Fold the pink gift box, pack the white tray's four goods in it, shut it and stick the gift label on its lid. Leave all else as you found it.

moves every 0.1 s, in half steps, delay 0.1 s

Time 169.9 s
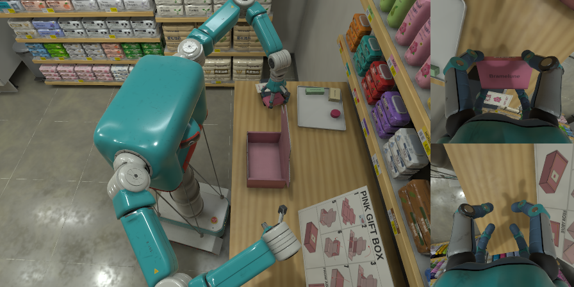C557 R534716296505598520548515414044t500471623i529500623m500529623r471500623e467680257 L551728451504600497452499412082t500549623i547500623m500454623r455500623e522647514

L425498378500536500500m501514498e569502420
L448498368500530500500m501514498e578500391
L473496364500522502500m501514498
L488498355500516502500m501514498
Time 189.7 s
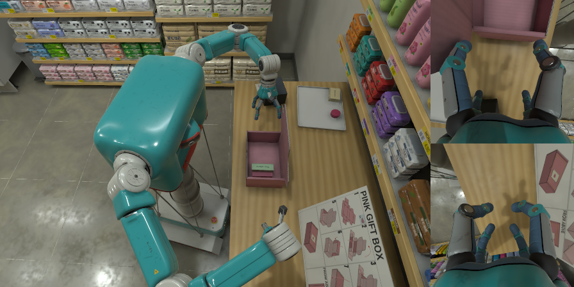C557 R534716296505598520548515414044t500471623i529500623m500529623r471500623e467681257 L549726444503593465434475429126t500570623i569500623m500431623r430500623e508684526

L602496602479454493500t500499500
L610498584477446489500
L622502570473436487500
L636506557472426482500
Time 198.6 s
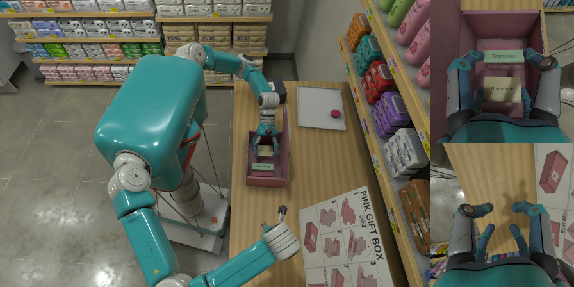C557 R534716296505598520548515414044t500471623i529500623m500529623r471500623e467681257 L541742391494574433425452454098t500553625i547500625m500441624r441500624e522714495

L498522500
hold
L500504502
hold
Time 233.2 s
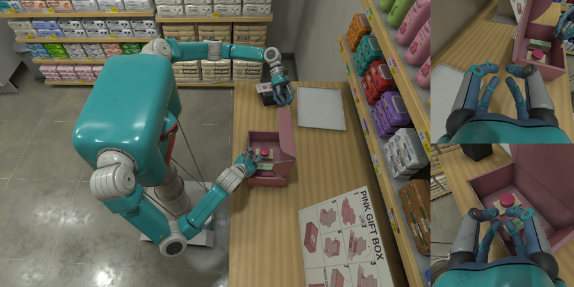C557 R528735382549552570536562430020t500483624i517500623m500517623r488500622e450737304 L572721440525546415441437449020t500517624i517500623m500483623r483500623e492702508

Rr462500505 L541512429502490500500
Rr461500505 L516508438
L477502475500500500500
Rr460500505 L442498513498504500500
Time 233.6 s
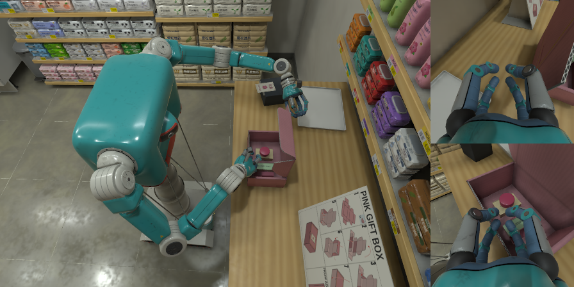C557 R528735382549552571536562430020t500483624i517500623m500517623r486500623e450737304 L579724426529547417444438445020t500517624i517500623m500483623r483500623e496702501

L426498527498512500500
Rr460500504 L424498515496518500500
Rr459500504 L428498493496518500500
L431498473496516498500
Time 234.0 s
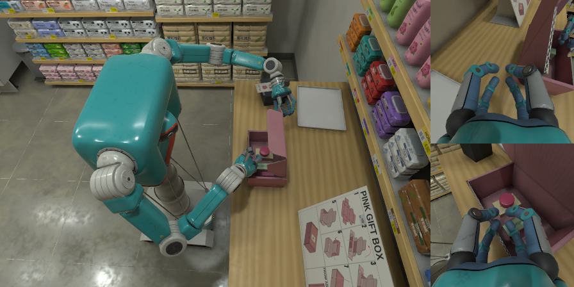C557 R528735382548552571536562430020t500483624i517500623m500517623r485500623e450737304 L563723429522545413439437452020t500517623i517500623m500483623r483500623e487706511

Rr460500504 L441498452492508497500
L457500438490496497500
L477502429491482491500t500503500
L491502426494472483500
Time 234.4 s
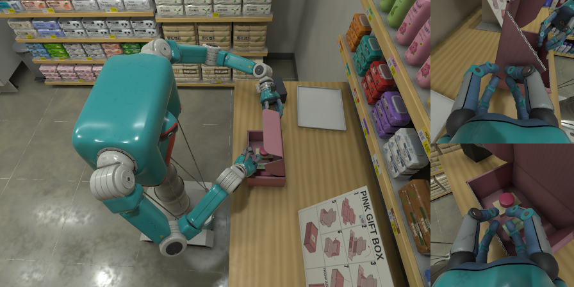C557 R527734382548552571536562430020t500483624i517500623m500517623r483500623e451737304 L551723419522540411437437456016t500512621i517500623m500483623r483500623e484710512

L502500438497470477500t500506502
L512498451501472476500t500502501i502500501
L515500460503472478500t500500501e486560448
L526500469504474482500i503500502e480570433
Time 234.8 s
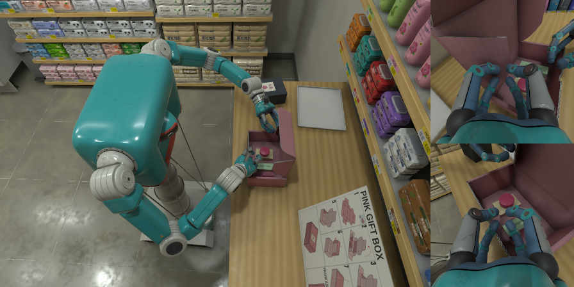C557 R528734382549552571536562430020t500483624i517500623m500517623r484500623e451737304 L552723407547533418438447443021t500518623i515500622m500483623r483500623e482717505

L541500481503482488500t500499500i504500502e492548438
Rr461500504 L550500488503490494500e511512459
L555502493
L549500498500498498500i501500500
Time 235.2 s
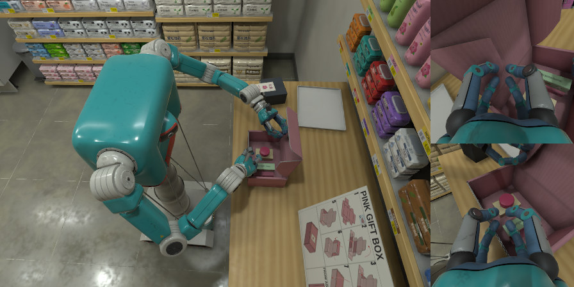C557 R528734382549552571536562430020t500483624i517500623m500517623r484500623e451737304 L560723402558531425441452435018t500517623i518500624m500485622r483500623e484721496

L532500500i499500499m500497501
L520500501m500494502
hold
L491500505500504502500m500492503
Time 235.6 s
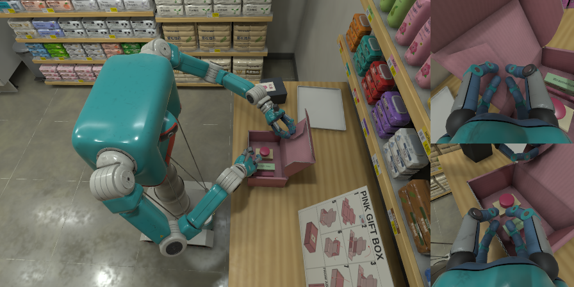C557 R528734382549552571536562430020t500483624i517500623m500517623r484500623e451737304 L566723402559531425442453434015t500517623i517500623m500488621r483500623e486720495

L462496511499508506500m500491503
L447496522499516512500
L448494530496528520500m500493502e498458564
L453494536495536526500m500495502e499460556
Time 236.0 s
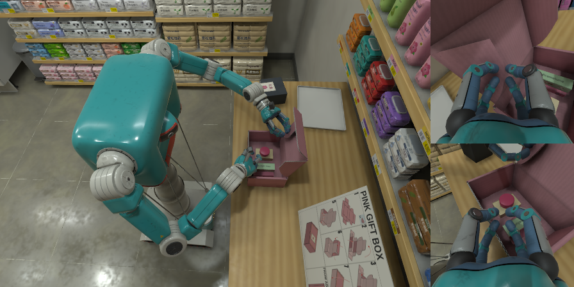C557 R528734382549552571536562430020t500483624i517500623m500517623r484500623e451737304 L557722405550533420439448440021t500517623i517500623m500482623r483500623e484716504

Rr462500505 L459490555498534528500e490470549
L460486580505530527500m500502500
L464480612512518518500m500504499
L468480629519506510500
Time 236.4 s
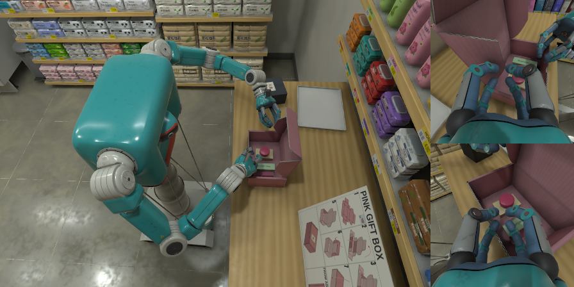C557 R528734382548552571536562430020t500483624i517500623m500517623r483500624e451737304 L547720420524541412438437454024t500517623i517500623m500479625r483500623e480708518

L478486596515502506500m500503499
Rr462500504 L492492549508500503500
L502498518504500502500
hold
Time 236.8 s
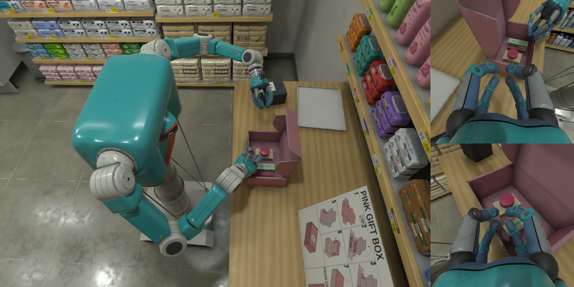C557 R528734382548552571536562430020t500483624i517500623m500517623r484500624e451737304 L543717438522549416440439449021t500517623i517500623m500483624r483500623e474702526

hold
R502524498 L517440496521488507500t500504500i504500501m500496500r496500500
R504518499 L530382490543476511500t500513500i513500501m500488500r488500500
R508510499 L536376486540470515500t500520500i521500500m500480500r480500500
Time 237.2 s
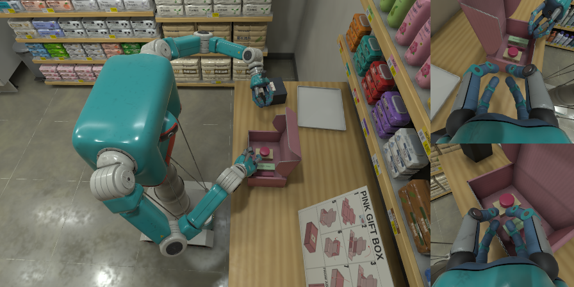C557 R528734382548552570536561430020t500483624i517500623m500517623r482500624e451737304 L545708437524560423445444439024t500519623i518500623m500481623r481500623e483688526

R508502499 L538400483530464518500t500522500i522500500m500478500r478500500
R508492501r469500502e507500507 L540422467517456522500
R508480501r474500501 L542436441507446527500
R504474499r482500500 L541444416500436532500
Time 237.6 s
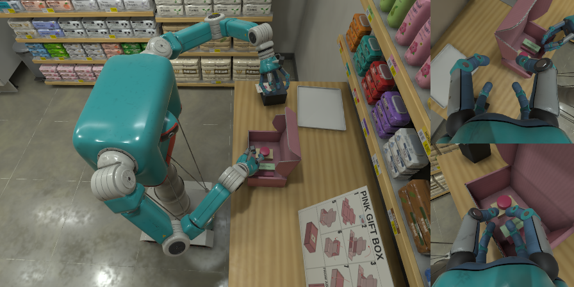C557 R530732382548553570535561429020t500483624i517500623m500517623r466500628e454736305 L554689432532578446475452416068t500541623i540500624m500460624r460500623e498671513

R499470490500498498500r494500499 L539450400498428534500r498500500
R493472463502488496500r514500499 L536460388498428532500
R486480432506480497500r526500497 L533468383499434526500
R479484407509472495500r526500496e469480426 L528482389506450519500
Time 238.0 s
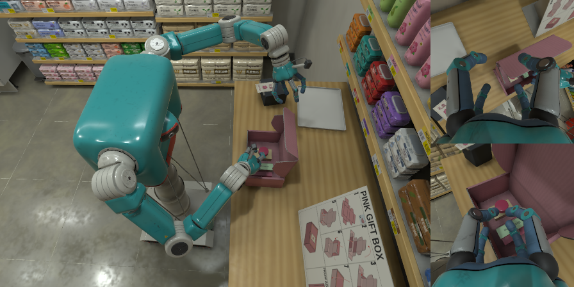C557 R530726376544552573540561432020t500483624i517500623m500517623r460500628e454732297 L563680410535587465532453418072t500543623i542500623m500458624r458500623e511659483

R477486396509466495500r518500496e467478429 L523498396513464512500
R479488411509470495500r510500497 L516516403522472505500
R483490429509476495500 L513530409528478500500
R487492456504484497500 L508528433523486497500
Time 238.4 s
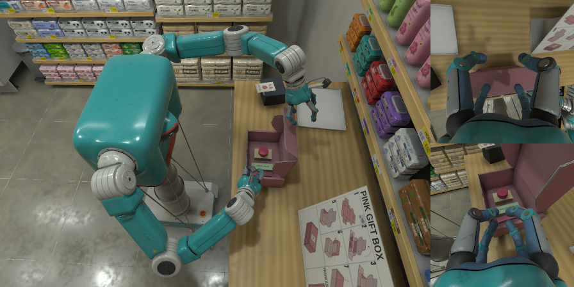C557 R525724356529545584556564447020t500483624i517500623m500517623r482500624e448728285 L568682387536592487557467424072t500543623i542500623m500458624r458500623e510652449

R494494481 L503516464514492498500
R498496500 L501506488
hold
hold
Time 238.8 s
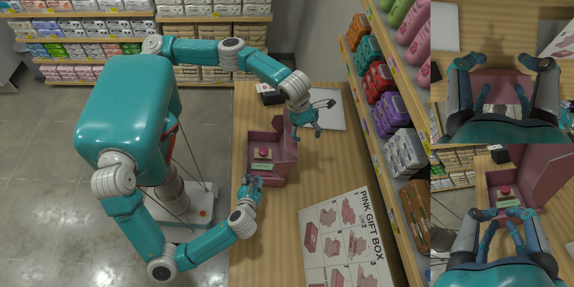C557 R524723352525544586559564450020t500483624i517500623m500517623r483500623e448727284 L569685380537593497560474425072t500543623i542500623m500458624r458500623e507651439

hold
hold
hold
hold
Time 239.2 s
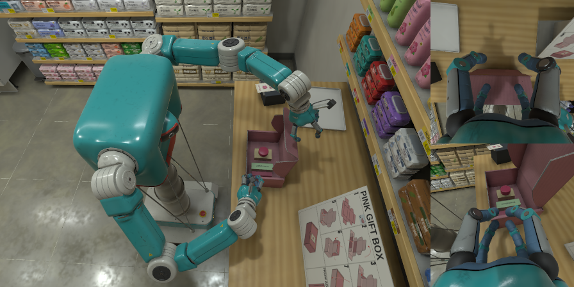C557 R524724352525544586559564450020t500483624i517500623m500517623r483500623e448727284 L569685380537593497560473425072t500543623i542500623m500458624r458500623e507651439

R496496501 L494496501
R494496501
hold
hold
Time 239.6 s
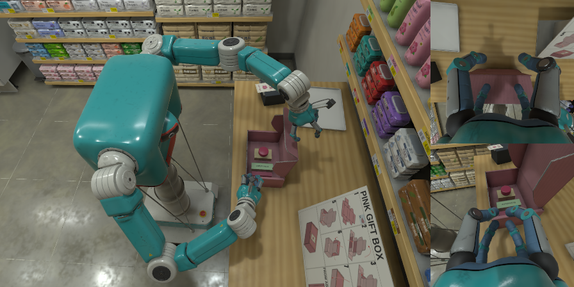C557 R523723352525544586559564450020t500483624i517500623m500517623r483500623e448727284 L568685380537593497560473425072t500543623i542500623m500458624r458500623e507651440

R506520499516488498500t500498500i502500500m500501500r498500500 L498496498500500502500
R512542498531476496500t500490500i511500500m500510500r490500500 L496496498501500504500
R513548496531478494500t500485500i515500500m500514500r485500500 L496498498501502504500
R510542497523484493500m500513500
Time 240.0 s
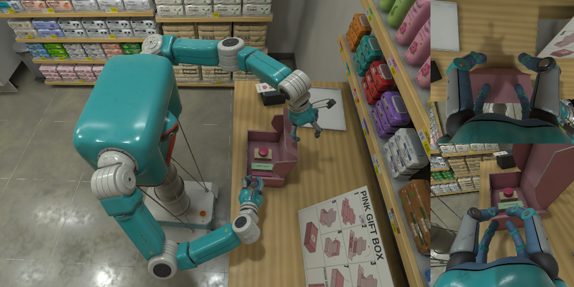C557 R525729352515530594565569467030t500478624i521500623m500521623r479500623e448731289 L568685380535593498561475424072t500543623i542500623m500458624r458500623e507650438

R506536503515490496500 L498498502500500502500
R503532506506494499500 L496498500500500504500
R500528514 L494496497500502504500
R501520524
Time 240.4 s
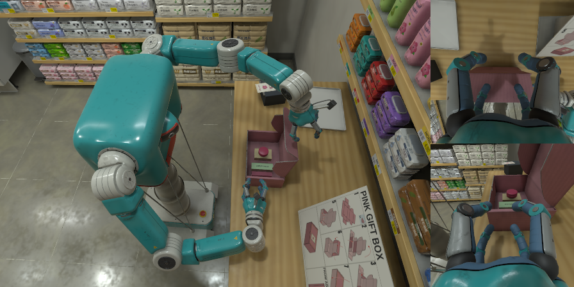C557 R526738353509521597568570479050t500468624i531500623m500531623r468500623e450733294 L567685380533594497561476424072t500543623i542500623m500458624r458500623e506650437

R500512530 L496498501500502502500
R500506528 L494498501
R500506518 L494498499502500502500
R499512508 L494498499
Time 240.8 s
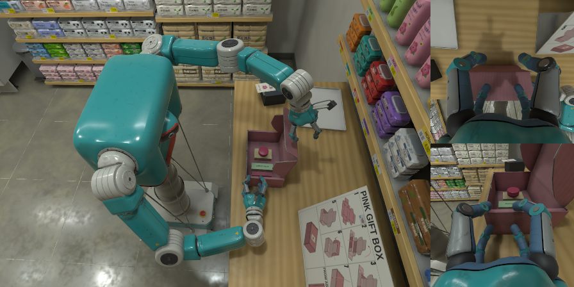C557 R526741359509521597568570479050t500468624i532500623m500532623r468500623e451734297 L567685380532595497560477423072t500543623i542500623m500458624r458500623e506650437

R500522502 L492498499
R500528502 L494502503
R498522502 L492512503
R498522500t500502499 L492522501
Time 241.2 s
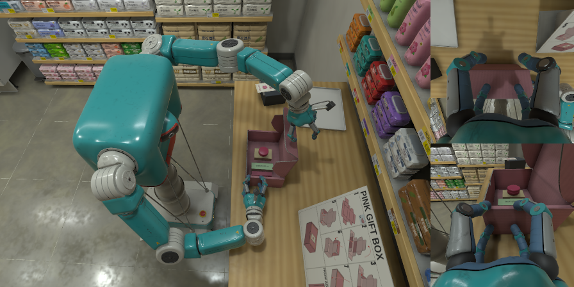C557 R527744360509520598569569480052t500466624i535500624m500532623r468500623e451735298 L565686380531595497560478423072t500543623i542500623m500458624r458500623e507651439

Rt500504499i495500499 L484528502
Rt500504499i496500499m500498500r501500500 L469530504
R498518502t500508498i490500497m500493498r507500498 L451522506
Rt500512497i483500496m500486496r513500496 L435514506e515522540
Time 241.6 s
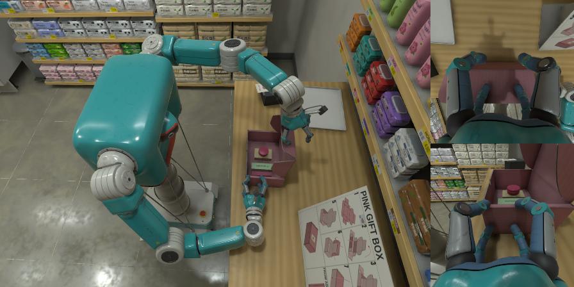C557 R527744360509519598569569480053t500464624i537500624m500531623r469500623e451735298 L560692380531595498560478423072t500543623i542500623m500458623r458500623e510656446

Rt500509498i488500497m500492498r508500498e497504506 L431516505
Rr503500499 L435520506
Rm500501500 L437530504500500502500m500499500
L443534505
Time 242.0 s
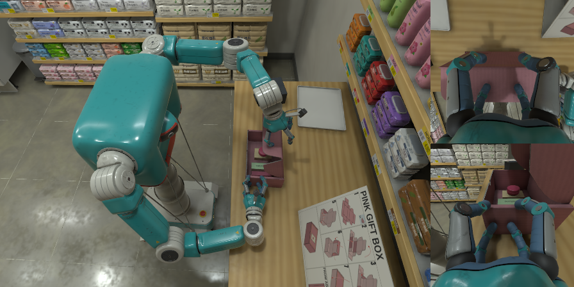C557 R527744360509519598569569480043t500465623i536500623m500522621r478500620e451735299 L545696382532595497560478423071t500543623i542500623m500458623r458500623e512661453

L451542504500500500500m500498500
L463540503499500496500
L478542501499500492500
L488546500499500490500m500497500
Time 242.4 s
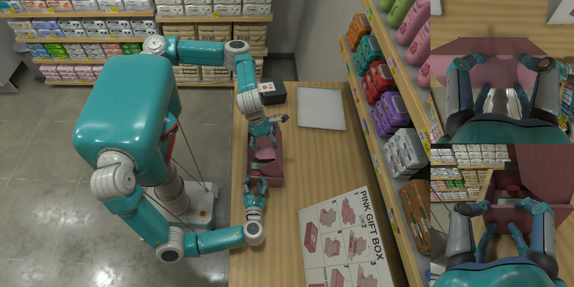C557 R527744360509519598569569480044t500465623i536500623m500523621r477500620e451735299 L535705383534594497560476423071t500543623i542500623m500458623r458500623e513667456

L498554500
L510566499501502504500i500500501m500499500
Ri490500498r499500501 L518572500503500510500m500501500
Rt500498501i491500500m500509503r491500503 L516564500503498510500
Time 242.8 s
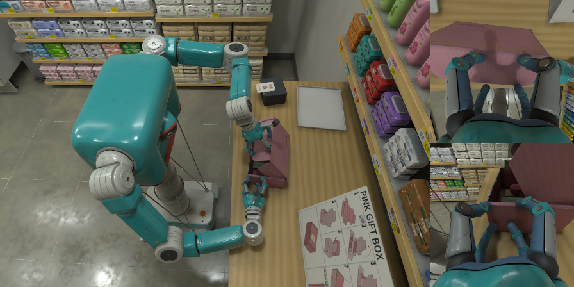C557 R526745360509520598569569479037t500472622i542500624m500523621r477500620e450735299 L533714383538592496558472423067t500537621i543500623m500456623r458500623e513672457

Ri486500499 L504556500501500504500t500509502
Ri484500498m500508502 L492546499500500496500t500510502
Ri481500497 L488540499500500486500t500511502
Ri479500496r499500500 L486534498499500480500t500512502
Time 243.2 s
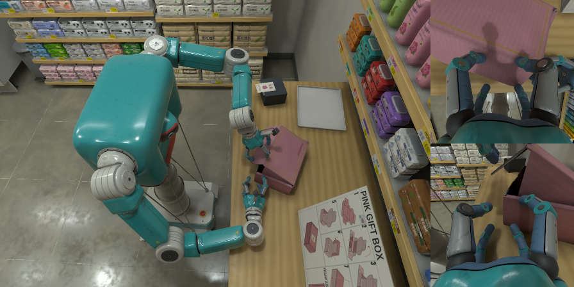C557 R527746360509520597569569479049t500469623i544500625m500531623r469500623e450735299 L532725383539592496558472424066t500537622i543500623m500457623r458500623e512678458

Ri477500496 L480524499t500508501
Ri475500495 L474510501502500500500
Ri474500494 L476504501503500508500t500496499i494500499m500506499r506500499
Ri473500493 L482500500500500512500t500490499i490500499m500510499r510500499
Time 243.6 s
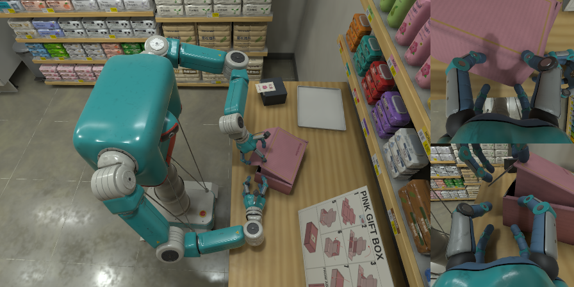C557 R527745360509520598569569479050t500469623i542500625m500532623r468500623e450735299 L528729383545589496556468424079t500550624i543500623m500457623r458500623e511680458

Ri472500492
Ri470500491 L498498502t500496500i504500501m500496501r495500501
Ri469500490 Li507500501m500493501r492500501
Ri468500489
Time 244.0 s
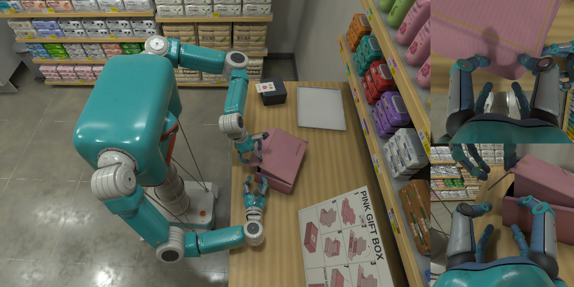C557 R527745360510520598569569479050t500469623i540500625m500532623r468500623e450735299 L526729383541591496558471424065t500541623i537500623m500463623r463500623e511681458

Ri467500488 Lt500501500
Ri466500488 Lt500501500
Ri466500487 Lt500502500
Ri465500486
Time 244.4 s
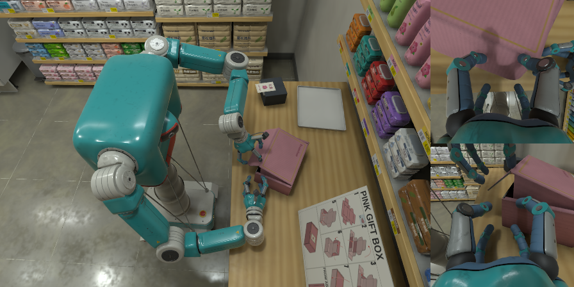C557 R527745360510520598569569479050t500469623i538500624m500532623r468500623e451735299 L527729383541591496558471424070t500542623i542500623m500458623r457500623e511681458

hold
Ri464500485 L500496500
Ri464500484 L498484500
Ri463500484 L496470501
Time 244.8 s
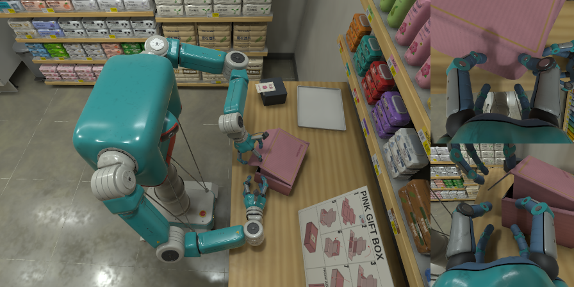C557 R527745360510519598570569479050t500469623i537500624m500532623r468500623e451735299 L527729384541591496558471424072t500543623i542500623m500458623r457500623e512680458

Ri463500483 L494458503
Ri463500483 L491452505
L493442507
Ri463500483 L497432512
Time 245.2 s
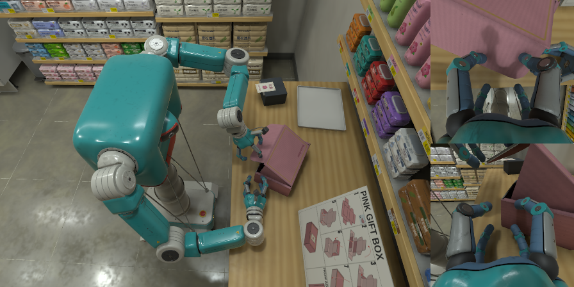C557 R527744360510519598570569479050t500469623i535500624m500532623r468500623e451735299 L525720384541591496558471424072t500544623i542500623m500458623r457500623e512674459

Ri462500482 L500428516t500499500e505450511
L503428523e504436519
L515432544e503444543
L523440559
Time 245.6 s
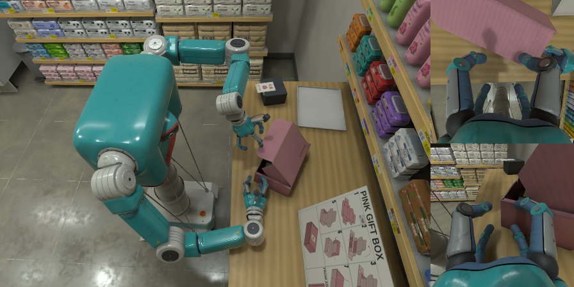C557 R528744360510519598570569479050t500469623i534500624m500532623r468500623e451735299 L526704389541591496558471424072t500543623i542500623m500458623r457500623e513662465

L520460551
L514476530
L507490511
hold
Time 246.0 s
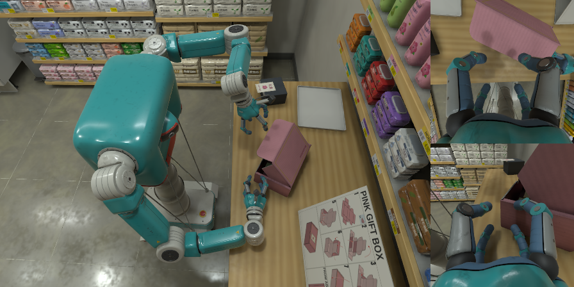C557 R528744360510519598570569479050t500469623i534500624m500532623r468500623e451735299 L530697398540591496558471424072t500543623i542500623m500458623r457500623e513659472

hold
hold
L498498500
hold
R492514499 L515500526500520498500t500492500i491500500m500509500r509500500
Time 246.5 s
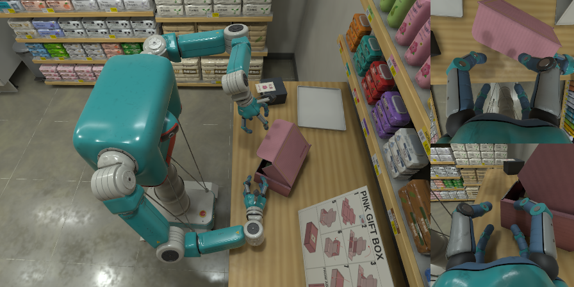C557 R528744360510519598570569479050t500469623i534500624m500532623r468500623e451735299 L530697398540591496558471424072t500543623i542500623m500458623r457500623e513659472

R490506499 L543502574501554494500t500488500i488500500m500512500r512500500
R490498501 L561506604498572488500t500488500i488500500m500512500r512500500
R494482501i491500496 L563510605494572485500t500488500i487500500m500513500r513500500
R495470491i521500511 L563522593488568480500t500488500i487500500m500513500r513500500
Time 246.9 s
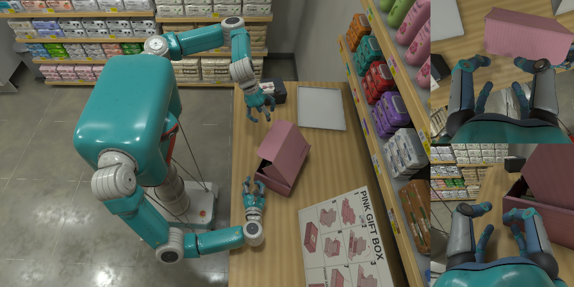C557 R526744360509521597568570479050t500469623i502500609m500532623r468500623e450735298 L540698414540589478522467408049t500531623i531500623m500469624r468500624e506664500

R490472483i528500514 L566544583479562475500t500488500i487500500m500513500r513500500
R494480481503508510500i523500509 L565564573473552474500t500496499i493500498m500507498r507500498
R506492481505520525500i513500504 L559576556473542474500t500486494i479500490m500521490r521500490
R515500480507530537500 L556580537473538476500t500497499i495500498m500505498r505500498
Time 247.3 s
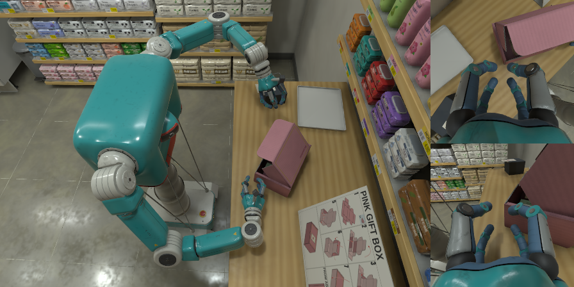C557 R526739356512521597563574476050t500469623i527500622m500532623r468500623e447735295 L555710431538575447476452415025t500520623i519500623m500481623r481500623e492677520

R523504477510542552500i503500500 L553588515472536480500t500489496i485500493m500515493r515500493
R530506473512552564500 L549596492474536483500t500504503i507500504m500493504r494500504e498616453
R529504475512548562500i501500500 L546594473476532485500t500499500i498500500m500502500r502500500e508620424
R522504483512538550500e486502496 L541586465479526489500t500505503i509500505m500492505r492500505e515592411
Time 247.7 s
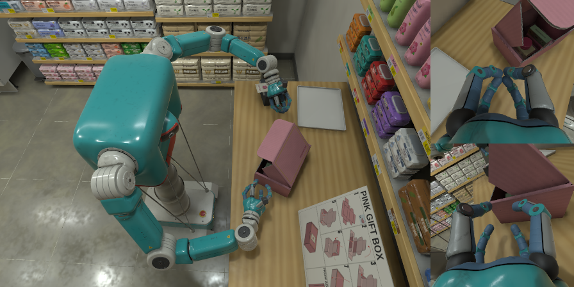C557 R532741351535524590518593468050t500469623i531500623m500532623r468500623e442735292 L566730432529557423449441437010t500513621i510500620m500490620r490500620e491700511

R518502486509532539500e492502499 L539580463483522492500
R513500490506524529500 L530562470487518494500
R507500495504514519500 L519538480493510495500m500497501r497500501
R502498498501506508500 L507518491496504498500i501500500
